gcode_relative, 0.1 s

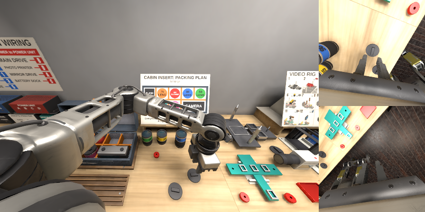R 330 -351 271, 0 0 -100, 0 -100 0, 22. L 369 30 86, 0 0 -100, -81 -58 0, 28. Base. Head 31 34. Camera 115 46 507, 70 43 -57, 52 -85 0

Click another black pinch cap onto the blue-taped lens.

T2 G91 G1 X0.3 Y-0.7 Z-1.9
